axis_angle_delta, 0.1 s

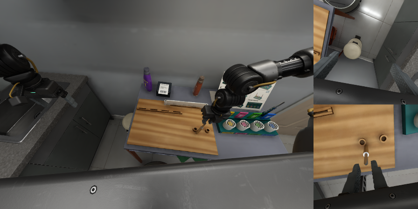R 352 -297 194, 1 0 -100, -13 -99 0, 23. L 414 395 337, 0 0 -100, 4 100 0, 110. Base. Camera 122 -5 711, 57 -4 -82, -8 -100 0

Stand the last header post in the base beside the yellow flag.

right position: 0.0 -0.1 -3.3; rotation: 0.07 1.00 0.00 0.5
left position: 0.0 0.0 0.0
base: 0.0 0.0 0.0
